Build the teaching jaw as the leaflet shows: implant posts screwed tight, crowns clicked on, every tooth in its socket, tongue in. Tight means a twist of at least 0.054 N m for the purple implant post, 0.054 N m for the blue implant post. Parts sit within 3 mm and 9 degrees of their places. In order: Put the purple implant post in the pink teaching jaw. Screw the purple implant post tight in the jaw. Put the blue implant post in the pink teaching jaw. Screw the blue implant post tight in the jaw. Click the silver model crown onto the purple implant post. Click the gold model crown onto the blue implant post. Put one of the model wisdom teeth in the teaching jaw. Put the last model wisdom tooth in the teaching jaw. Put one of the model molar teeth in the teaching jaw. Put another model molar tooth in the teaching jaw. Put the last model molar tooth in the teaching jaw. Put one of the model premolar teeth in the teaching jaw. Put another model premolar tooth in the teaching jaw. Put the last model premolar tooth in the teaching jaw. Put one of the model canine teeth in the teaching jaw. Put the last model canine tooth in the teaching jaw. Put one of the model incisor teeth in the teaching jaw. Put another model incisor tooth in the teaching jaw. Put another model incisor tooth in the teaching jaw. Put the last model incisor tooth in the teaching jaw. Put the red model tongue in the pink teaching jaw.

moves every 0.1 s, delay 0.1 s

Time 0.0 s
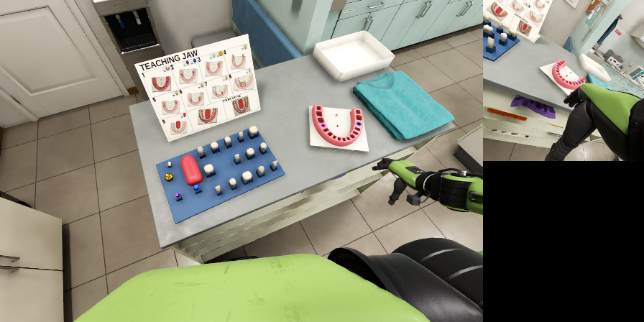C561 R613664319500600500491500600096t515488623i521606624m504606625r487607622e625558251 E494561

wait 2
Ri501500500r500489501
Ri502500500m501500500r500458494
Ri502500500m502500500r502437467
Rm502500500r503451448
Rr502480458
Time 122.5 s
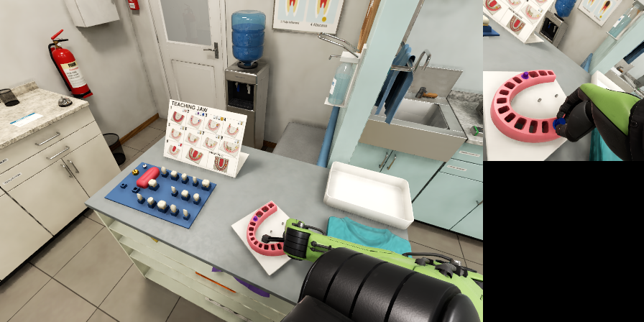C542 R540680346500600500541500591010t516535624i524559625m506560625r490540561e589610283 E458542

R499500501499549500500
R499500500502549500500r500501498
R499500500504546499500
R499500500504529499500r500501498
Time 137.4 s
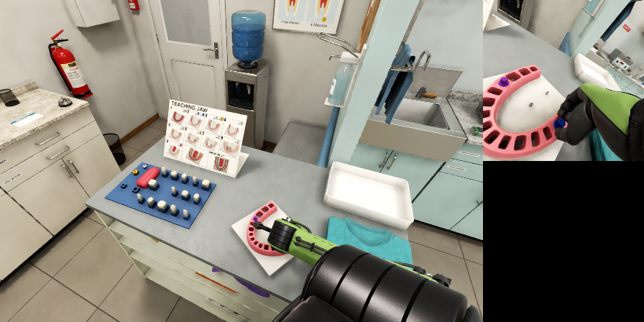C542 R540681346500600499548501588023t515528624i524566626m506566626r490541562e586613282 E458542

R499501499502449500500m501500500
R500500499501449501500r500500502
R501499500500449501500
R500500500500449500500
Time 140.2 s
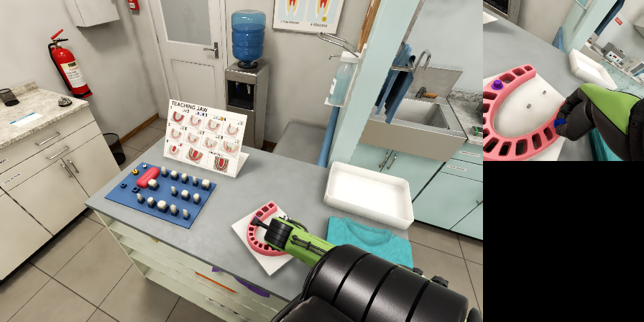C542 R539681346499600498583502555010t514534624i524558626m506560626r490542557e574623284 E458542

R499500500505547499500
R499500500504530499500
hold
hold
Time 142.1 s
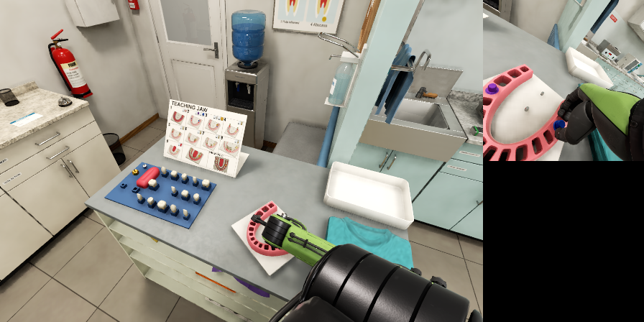C542 R540681347500600498569501573024t514528624i524566625m506567626r490541560e580619283 E458542

R499501499502450500500i499500500
R500500500501451501500r500500502
R501500500500451502500
R500500500499450500500
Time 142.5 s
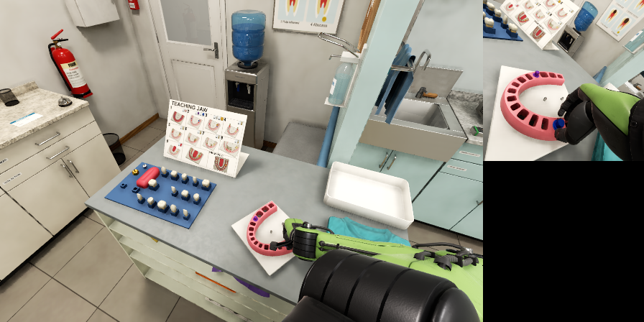C542 R540681347500600502501498600024t514527624i524566625m506566625r490540565e596598287 E458542

R499500500501450498500
R499500499504455497500
R500499499503472498500
R501499499501490499500
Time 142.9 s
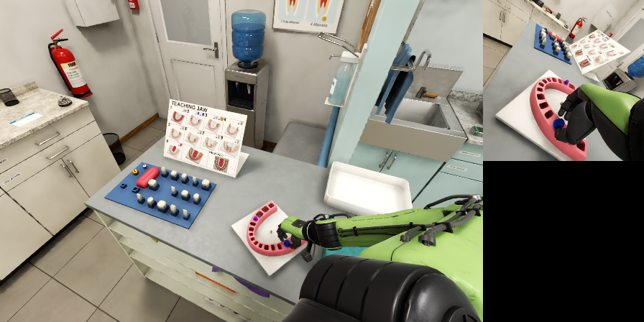C542 R540681346502600505431498572024t514527624i523566625m506567625r490540566e599580300 E458542

hold
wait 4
R500500499
hold
hold
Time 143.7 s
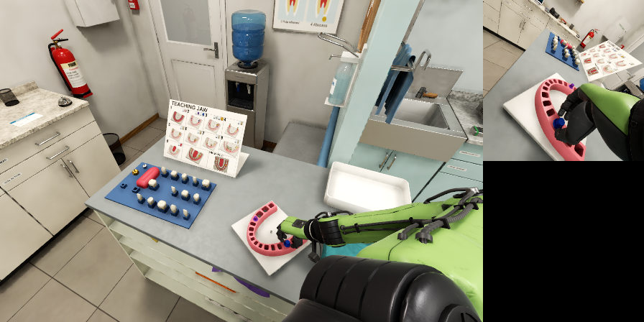C542 R540681346502600505428498569024t514527624i523566625m506567625r490540566e599579301 E458542

hold
R499500499t501505500i500495500m500496500
R499500499500501501500
R499500500500502501500t500505500i500495500m500496500
R500500500500502500500t500505500i500495500m500496500
R500500500500502500500t500504500i500495500m500496500
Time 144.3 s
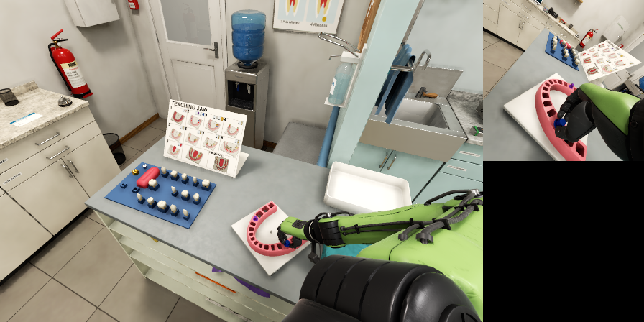C542 R540681346502600505429498571014t515533625i523561625m506562625r490540566e599580300 E458542

R500500500499506501500t500500499i500499500m500496500
R500500501497523502500t500504499i500498499m500499500
R501500500496540503500t501510497i499496498m500498498r500500498
R500500499499547502500t502515495i499493497m500496497r500500497
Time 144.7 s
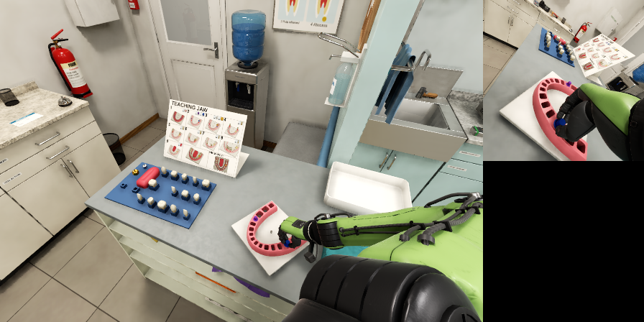C542 R540681346501600502441499581012t515533624i524559626m506560626r490540566e599582298 E458542

R500500500501548501500t502515495i499492497m500494497r500500497
R499500500500549500500r500500497
R499500501499548499500t502513496r500500497
R499500501498548500500r500500497
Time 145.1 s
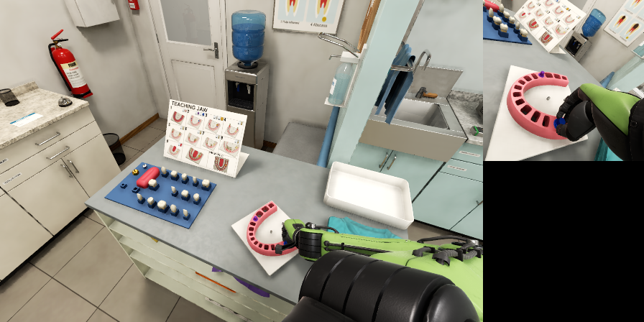C542 R540681346499600501509499600010t514535624i525559625m507561625r490540562e595601286 E458542

R499500501498548501500t503514496i498493498r500500497
R500500501498549500500
R500500501498549498500m499493497r500501498
R500500501501548498500
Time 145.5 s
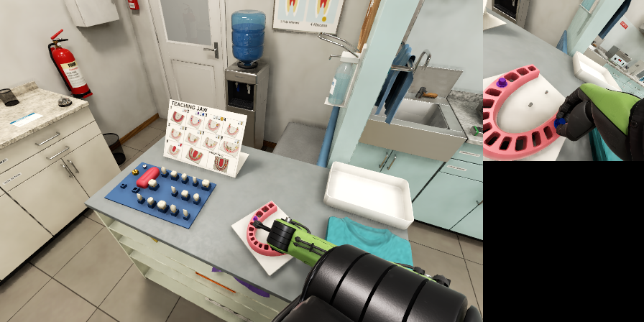C542 R539681346498600499573502568010t514535624i524559625m507561625r490540559e579620282 E458542

R500500500504545499500
R500500500504528499500t504513495r500501498
R500500500502510499500
hold
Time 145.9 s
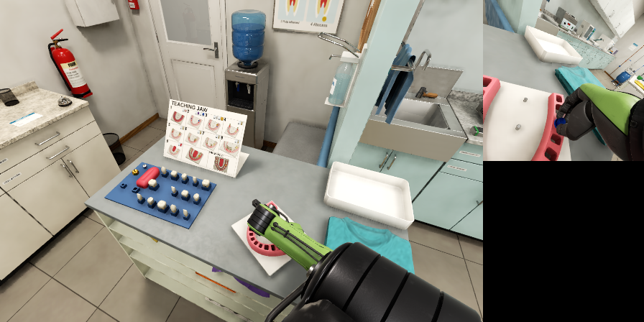C542 R539681346500600503599499513009t514536624i524559626m506561625r490542556e564628287 E458542

Rt504511497m500494498r500501500
Rt503509498i498494498m500495499
hold
R500499501m500496498
hold
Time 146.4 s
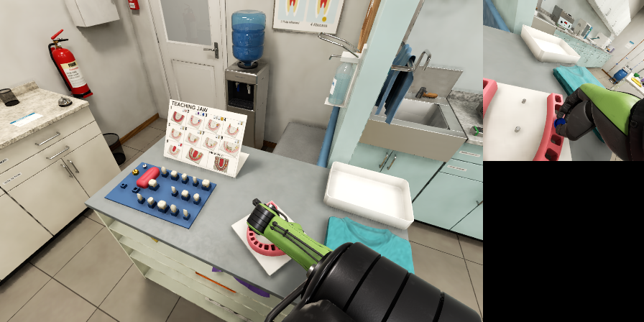C542 R539681346500600503599499513010t515535625i524559626m506560625r490543556e564628287 E458542

hold
Rt503511497
Rt503512496i499493498
Rt503514495i499492497m500496498
Rt502507498i499496499m500498499
R500499501500499500500t500499500i499500500m500500501
Rt500498500i500502500m500502500
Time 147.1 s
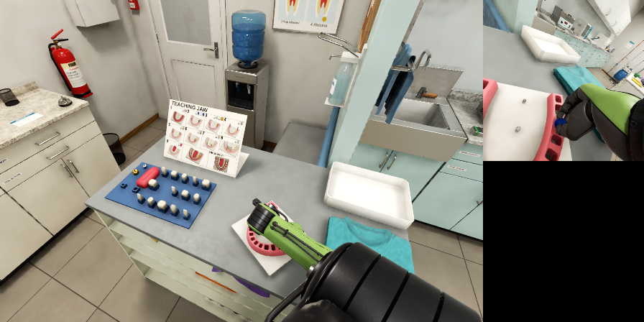C542 R539681346500600503599499513010t515535624i524559626m506559624r490543556e564628287 E458542

R500500500500499500500t500497500i500503500m500503500
R501500500498488500500t501497500i500504500m500504500
R501500500495469501500t501495500i500506500m500506500r500499502
R501500500496455501500i500504500m500503500r500499505
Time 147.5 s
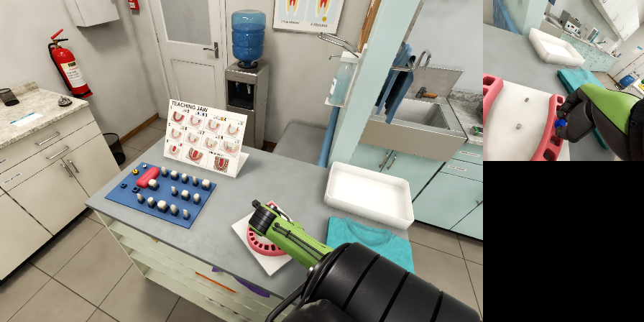C542 R540681346499600500594501535020t515530625i524564626m506564625r490543556e569626286 E458542

R501500499499451501500r500499505
R500500499501450501500r500499506
R499501499502450500500r500499505
R499501499502451500500r500499504
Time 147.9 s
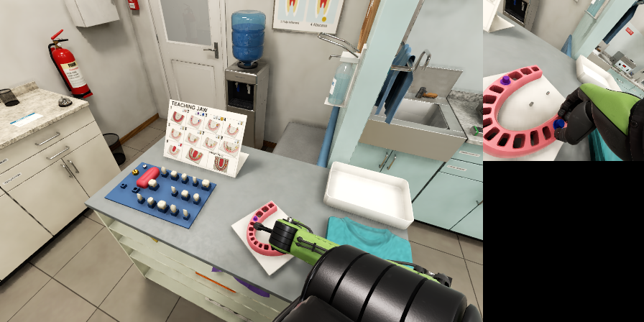C542 R540681347500600499545501589024t515527624i524566626m506566625r490541564e587612282 E458542

R500500499502451501500
R501500499501451501500
R501500499499451501500
R499500500500450499500
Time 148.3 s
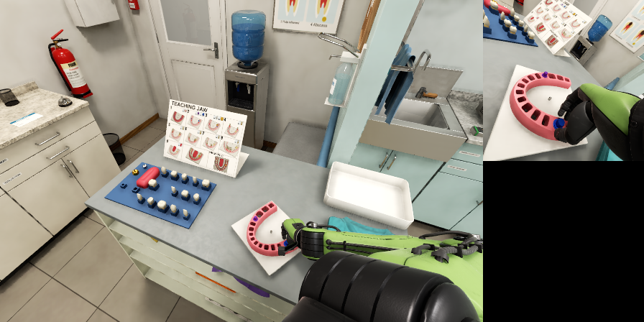C542 R540681346500600501473499596024t515527624i524566626m506566625r490540566e599589292 E458542

R499500500503451496500
R500500499505462496500
R500499499503482499500
hold
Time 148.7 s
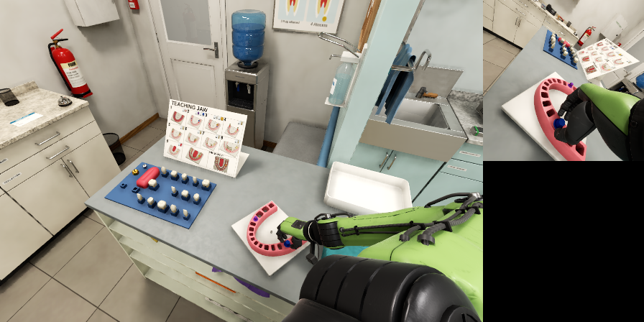C542 R540681346503600506428498570024t515527624i524566626m506566625r490540566e599581299 E458542

hold
hold
R500500500500501500500t500505500i500494500m500496501
hold
R500500500500502500500t500505500i500493500m500495500
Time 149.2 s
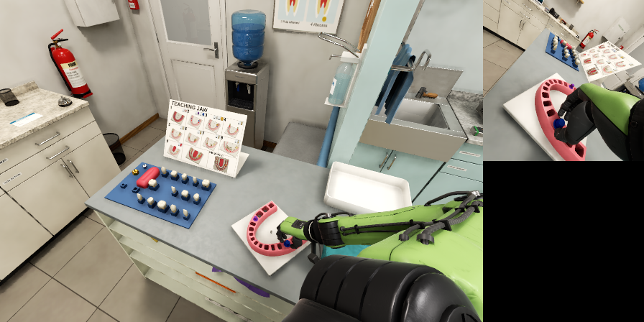C542 R540681346502600506428498570022t515528624i524565626m506565625r490540566e599580300 E458542

Rt500505500i500493500m500494500
R500500500499503501500t500505500i500495500m500494500
R500500500498507501500t500500499i500499499m500495500
R500500500497522502500t501506498i499495498m500498498
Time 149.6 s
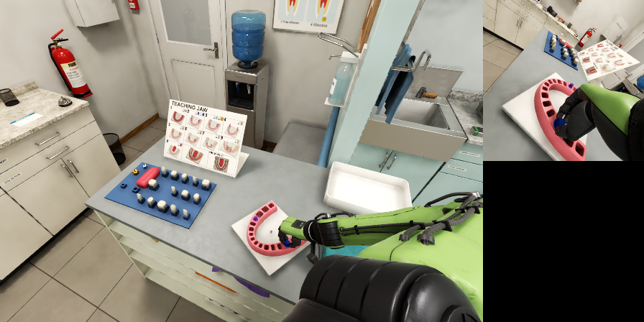C542 R540681346502600505431498573011t515533625i524558627m506558626r490540566e599581299 E458542

R500500500496538504500t501514495i498491497m500495496r500500498
R500500499498546503500t502520493i498488496m500492495r500500497
R500500499500548501500t503521493m500490495r500500497
R499500500500549499500i497488496r500500497
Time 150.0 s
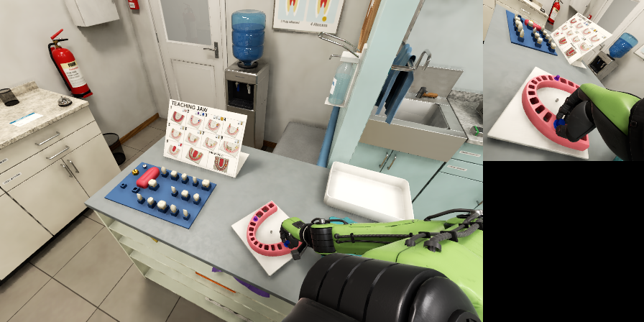C542 R540681346499600501481499598008t514534624i525557626m506558625r490540563e598594289 E458542

R498500501499548499500r500500497
R499500501498548500500t504520493r500500497
R499500501498548501500
R499500501498548500500r500501497
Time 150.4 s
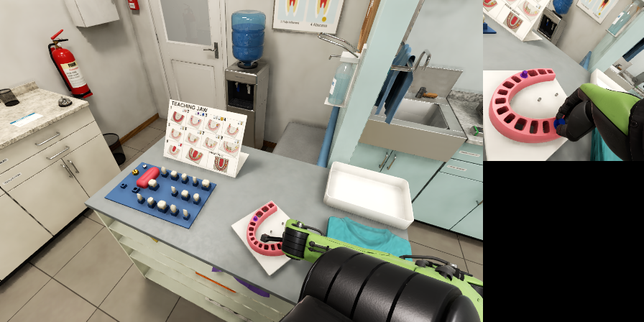C542 R540681346499600500543501590008t514534624i525557626m507558625r490540560e588612282 E458542

R499500501498548499500
R499500501501548499500
R498500500504544499500i497488495r500501498
R499500500504528499500
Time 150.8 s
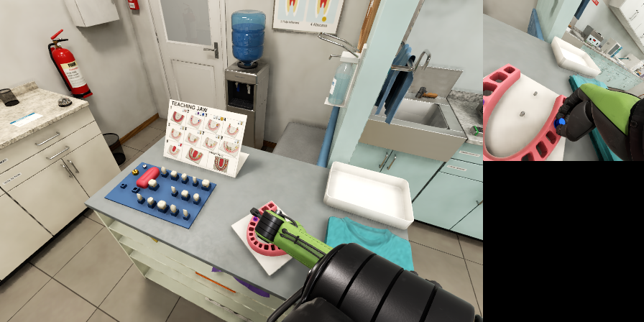C542 R539681346499600499592501539008t514535624i525557626m507558625r490541557e570625285 E458542

R499500501
hold
R500499501500500500500
Rt505519493r499501500
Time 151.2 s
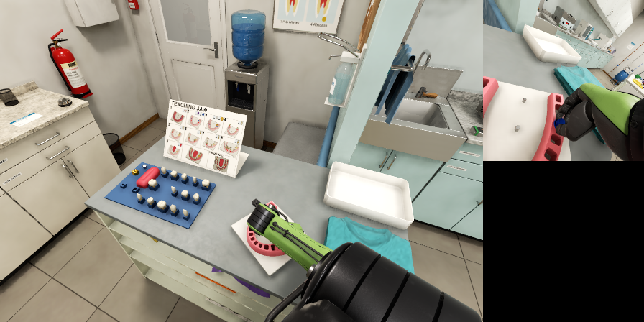C542 R539681346500600502599499515008t514535624i525558626m507558625r490542556e564628287 E458542

Rt505516494i497489496m499492497
Rt504510497i498493497m499495498
R499499501500499500500t501504499i499497499m500498499r501500500
R499499501500498500500t499500500i500501500m501501500r501499500
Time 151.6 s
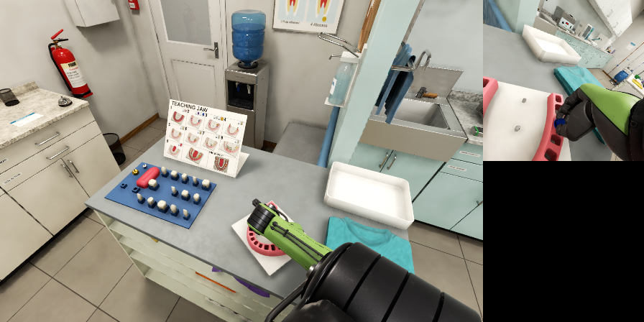C542 R539681346501600502599499515008t515535624i525558626m506558625r489543556e564628287 E458542

Rt500498500i500502500m501502500
R499499501499495500500t500497500i500503500m500503500
R500499501497478501500t500496500i500504500m500504500
R501500501496459502500t500495500i499507500m500506500r500499504
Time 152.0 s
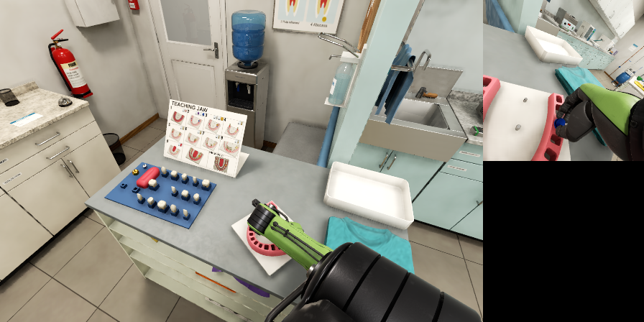C542 R539681346500600501597500523015t514532624i525561626m507562626r490542556e567626286 E458542

R501500500498450501500t501497500m500506500r500498506
R501500498501448501500t501498500i499503499m500502500r500498506
R500500498502448500500i500500499r500499506
R499501498502448500500
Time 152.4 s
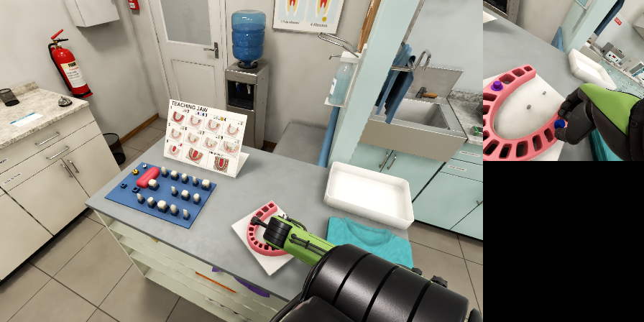C542 R540681346499600498564502576024t515528624i524567626m507567625r490540561e581618283 E458542

R500501499502448500500
R501500499501448501500r500500501
R500500500500448501500
R500500500499452501500
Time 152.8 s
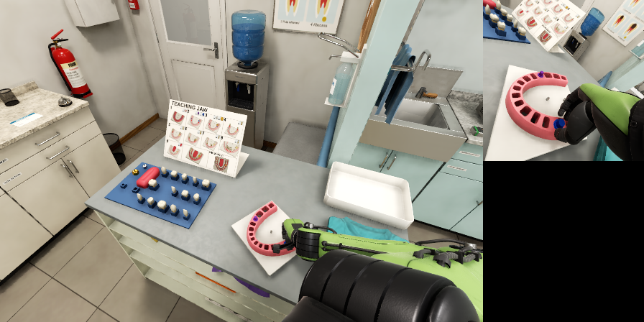C542 R540681346500600501482499598024t515528624i524566625m507566625r490540565e599590292 E458542

R500500500499470501500
R500500500500489500500
hold
hold
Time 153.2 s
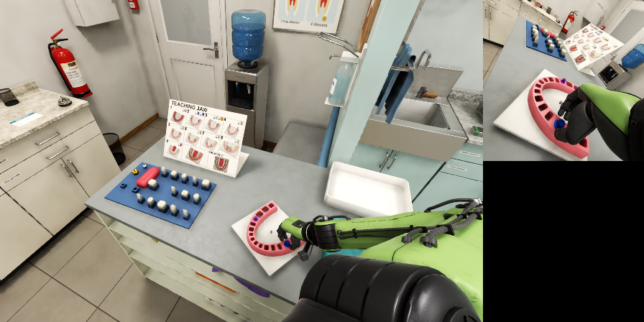C542 R540681346499600501448499585024t515528624i524566625m507566625r490540566e600583297 E458542

hold
hold
hold
hold
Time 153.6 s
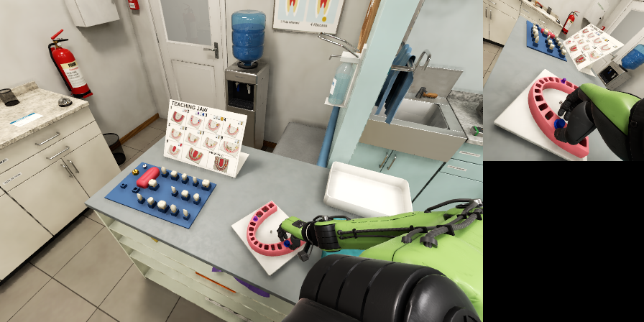C542 R540681346499600501448499586024t515528624i524566625m507566625r490540566e599583297 E458542

R500500499
hold
hold
hold
R500501500t500505500i500496500m500495500
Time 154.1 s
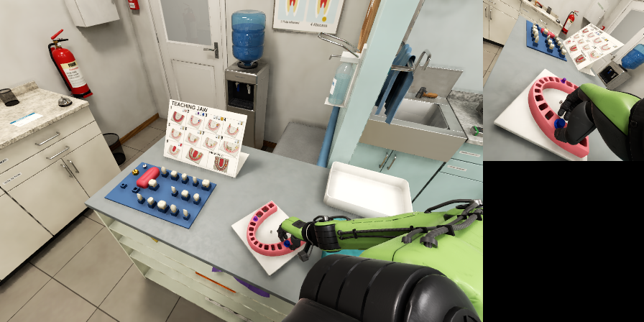C542 R540681346499600501448499586024t515528624i524566625m507566625r490540566e599583297 E458542

R501502500500501500500
Rt500505500i500495500m499495500
R500500500500502500500t500505500i500495500m499494500
R499499500500503500500t500504500i500495500
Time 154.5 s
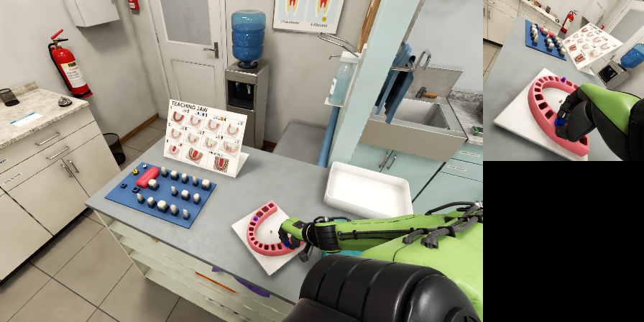C542 R540682346499600501449499586014t515533624i524562625m506561626r490540566e600584297 E458542

R499499500500506500500i499500500m500499500
R500500500500517501500t501508497i499497498m500496497
R500500499500529501500t502516494i498493497m500493496r500500497
R499500499500535500500t503522491i498490497m500490495
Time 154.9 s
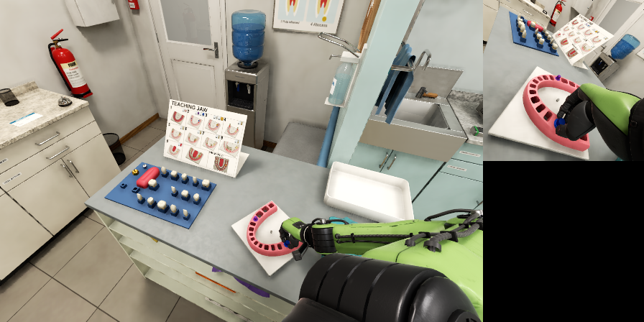C542 R540682346499600501473499596010t515535624i524560625m506559625r490540565e599589292 E458542

R498500500500537499500r500500497
R498500500499537499500t503520492m499489495r500500497
R498500501499536500500
R498500501498533501500r500500497
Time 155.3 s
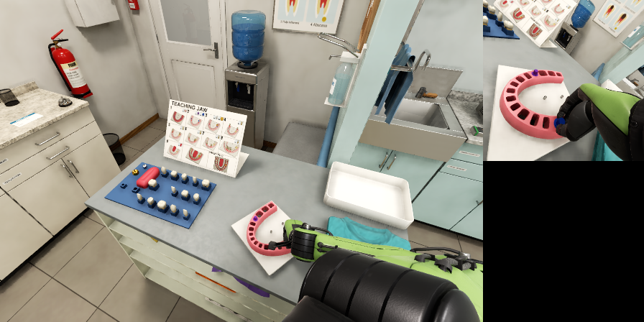C542 R540682346500600500521500598009t514535624i523559625m506559625r490540561e594603284 E458542

R499500501498531501500
R499500501499530501500r500501497
R499500501499530500500
R499500501498530499500
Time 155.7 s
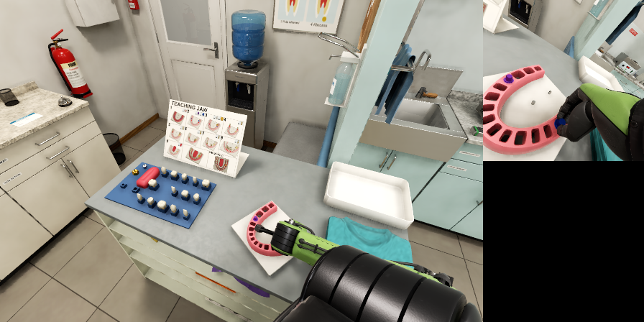C542 R539682346498600499563502578009t512535624i523558625m505559625r490541558e584616282 E458542

R499500500498530499500t507521492i499493497r500501499
R499500500499530499500
R499499500500528498500t510521492r499501499
R499499500501518499500
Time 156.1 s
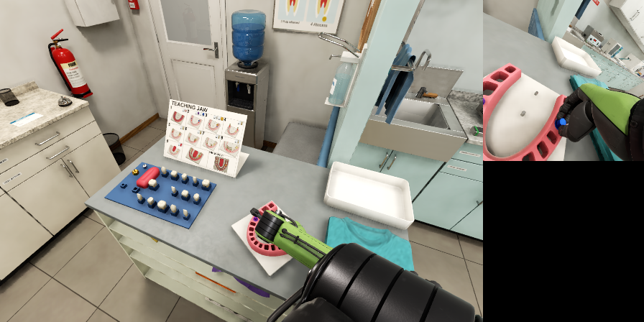C542 R539682346499600498590502543008t509536623i524557624m505559626r490542557e572624284 E458542

hold
R499499500500501500500t512520493m500488494r500501500
hold
Rt510515495i499495498m500491496
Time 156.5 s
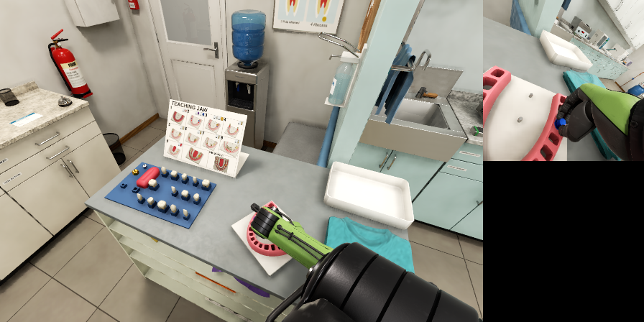C542 R539682346500600498594501533008t510536623i524557624m506559626r490543556e568626286 E458542

R499499500t503505499i499498500m500497499
Rt500499500i500501500m500501500r500499500
R500498500t500498500i500502500m500502500
Rt500497500i500503500m499504500
R500499499t500496500i500504500m499505500
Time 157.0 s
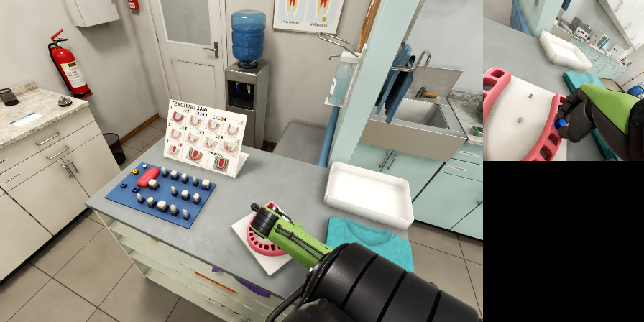C542 R539681346500600499594500533013t509533624i524560625m506561626r490542556e568626286 E458542

Rt503492500i500508500m500507500r500499504
Rt505494500r500498506
Rt505496501r500499507
Rm501501500r500499505
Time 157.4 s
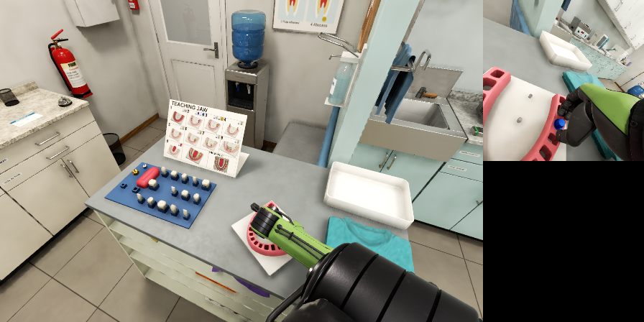C542 R539681346500600499594500533027t513526624i524567625m506568626r490540562e568626286 E458542

Ri500501501r500500504
Rt501500500
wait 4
R500499499
hold
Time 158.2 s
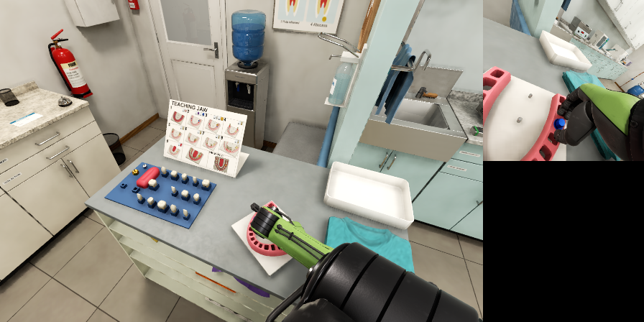C542 R539681346500600499594500533028t515525624i524568626m506568626r490540566e568626286 E458542

R500499500
hold
hold
R500492500502500500500t500496500i499504500m500504500
R500482499504500500500
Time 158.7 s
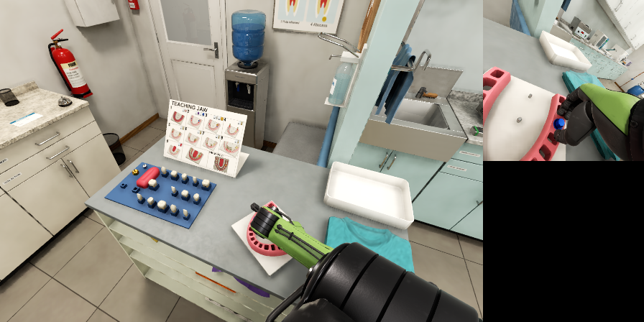C542 R539681346500600499594500533029t515525624i524568626m506569626r490540566e568626286 E458542

R500469499508500500500
R498460502510499500500
R490460517508493500500
R481466535504487500500
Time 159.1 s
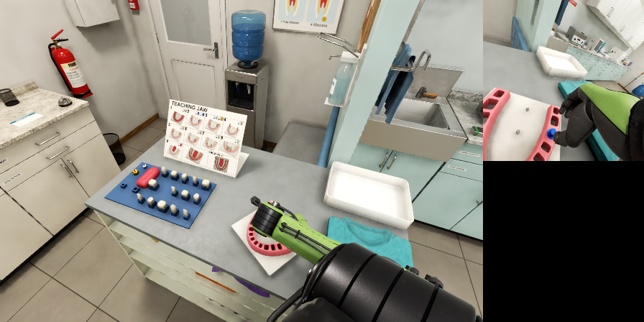C542 R538664349500599512593496537036t515521624i523572626m506572626r490540566e573621290 E458542

R475473547500483499500
R473478552497482498500
R472479553496481498500
R472479552496480498500
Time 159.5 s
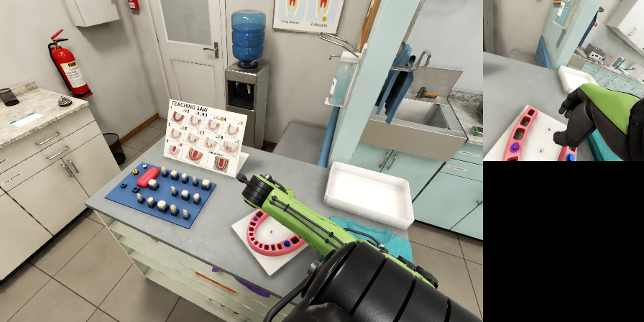C542 R527654370499600509580496560036t515521624i523572626m506572626r490540566e563621303 E458542

R472479552496480498500
R472479552496480498500
R471479552497479498500
R471479551497479498500
